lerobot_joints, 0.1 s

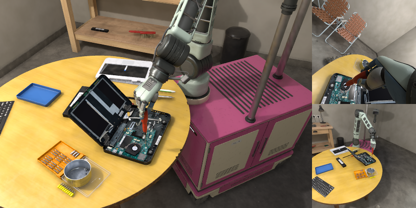R joints 70 -3 113 117 -34 26 47, 683 285 945, 11 -3 -99, 92 37 9, 3, tips 14 33 104, 16 62 108, 5 34 54, -8 32 49, -18 32 45. Camera 917 862 1523, -32 -68 -66, -91 42 0
{"j1.pos": 70.5, "j2.pos": -3.4, "j3.pos": 113.3, "j4.pos": 117.3, "j5.pos": -34.3, "j6.pos": 26.4, "j7.pos": 47.3, "grip.pos": 3, "thumb_x.pos": 13.7, "thumb_y.pos": 32.7, "thumb_z.pos": 104.0, "index_x.pos": 16.0, "index_y.pos": 61.8, "index_z.pos": 107.9, "middle_x.pos": 4.9, "middle_y.pos": 34.3, "middle_z.pos": 53.9, "ring_x.pos": -8.1, "ring_y.pos": 31.8, "ring_z.pos": 49.4, "little_x.pos": -17.6, "little_y.pos": 32.0, "little_z.pos": 45.4}

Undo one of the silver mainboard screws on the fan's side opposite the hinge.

{"j1.pos": 77.8, "j2.pos": -1.2, "j3.pos": 117.4, "j4.pos": 118.4, "j5.pos": -11.1, "j6.pos": 19.4, "j7.pos": 12.2, "grip.pos": 0, "thumb_x.pos": 14.8, "thumb_y.pos": 44.8, "thumb_z.pos": 99.5, "index_x.pos": 16.2, "index_y.pos": 47.7, "index_z.pos": 105.5, "middle_x.pos": 4.9, "middle_y.pos": 34.3, "middle_z.pos": 53.9, "ring_x.pos": -8.3, "ring_y.pos": 31.7, "ring_z.pos": 49.7, "little_x.pos": -17.1, "little_y.pos": 32.0, "little_z.pos": 45.4}
